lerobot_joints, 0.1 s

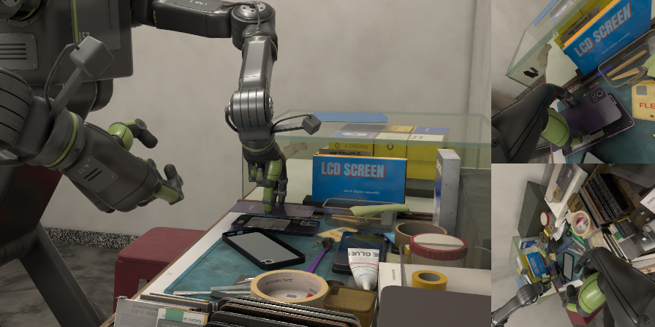R joints -9 72 2 88 134 -68 51, 405 -363 222, 0 100 0, 58 0 -82, 13, tips 18 27 107, 18 67 108, 6 44 74, -10 40 66, -21 39 60. L joints 81 -1 -118 75 -98 97 -8, 433 53 50, 0 0 -100, 4 -100 0, 54, tips 13 -15 124, 24 -82 126, 6 -86 125, -10 -43 56, -22 -42 51. Torso joints 451. Base. Camera 694 -947 349, -29 93 -21, 95 30 -1
{"right_j1.pos": -9.5, "right_j2.pos": 71.9, "right_j3.pos": 2.1, "right_j4.pos": 87.7, "right_j5.pos": 133.6, "right_j6.pos": -68.1, "right_j7.pos": 51.3, "right_grip.pos": 14, "right_thumb_x.pos": 17.5, "right_thumb_y.pos": 27.0, "right_thumb_z.pos": 106.7, "right_index_x.pos": 17.6, "right_index_y.pos": 66.9, "right_index_z.pos": 107.8, "right_middle_x.pos": 6.5, "right_middle_y.pos": 43.8, "right_middle_z.pos": 74.2, "right_ring_x.pos": -10.2, "right_ring_y.pos": 40.0, "right_ring_z.pos": 66.0, "right_little_x.pos": -21.2, "right_little_y.pos": 39.4, "right_little_z.pos": 59.8, "left_j1.pos": 80.9, "left_j2.pos": -1.0, "left_j3.pos": -118.3, "left_j4.pos": 75.0, "left_j5.pos": -97.6, "left_j6.pos": 97.4, "left_j7.pos": -7.7, "left_grip.pos": 56, "left_thumb_x.pos": 13.0, "left_thumb_y.pos": -15.3, "left_thumb_z.pos": 124.3, "left_index_x.pos": 24.2, "left_index_y.pos": -82.3, "left_index_z.pos": 125.6, "left_middle_x.pos": 6.3, "left_middle_y.pos": -85.7, "left_middle_z.pos": 125.0, "left_ring_x.pos": -9.9, "left_ring_y.pos": -42.9, "left_ring_z.pos": 55.6, "left_little_x.pos": -22.1, "left_little_y.pos": -42.0, "left_little_z.pos": 50.9, "t1.pos": 451.0, "forward.pos": 0.0, "left.pos": 0.0, "turn_left.pos": 0.0}

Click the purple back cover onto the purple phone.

{"right_j1.pos": -9.6, "right_j2.pos": 72.1, "right_j3.pos": 2.4, "right_j4.pos": 87.8, "right_j5.pos": 133.7, "right_j6.pos": -68.1, "right_j7.pos": 51.4, "right_grip.pos": 14, "right_thumb_x.pos": 17.6, "right_thumb_y.pos": 26.2, "right_thumb_z.pos": 107.1, "right_index_x.pos": 17.8, "right_index_y.pos": 67.3, "right_index_z.pos": 107.9, "right_middle_x.pos": 5.7, "right_middle_y.pos": 44.0, "right_middle_z.pos": 73.5, "right_ring_x.pos": -10.3, "right_ring_y.pos": 40.3, "right_ring_z.pos": 65.4, "right_little_x.pos": -21.0, "right_little_y.pos": 39.6, "right_little_z.pos": 59.7, "left_j1.pos": 80.3, "left_j2.pos": -1.3, "left_j3.pos": -117.7, "left_j4.pos": 74.0, "left_j5.pos": -98.3, "left_j6.pos": 97.5, "left_j7.pos": -8.4, "left_grip.pos": 40, "left_thumb_x.pos": 16.0, "left_thumb_y.pos": -31.4, "left_thumb_z.pos": 122.2, "left_index_x.pos": 22.9, "left_index_y.pos": -71.1, "left_index_z.pos": 124.6, "left_middle_x.pos": 6.1, "left_middle_y.pos": -80.5, "left_middle_z.pos": 124.2, "left_ring_x.pos": -10.0, "left_ring_y.pos": -42.7, "left_ring_z.pos": 55.6, "left_little_x.pos": -21.6, "left_little_y.pos": -41.6, "left_little_z.pos": 51.0, "t1.pos": 449.5, "forward.pos": 0.1, "left.pos": 0.0, "turn_left.pos": 0.0}
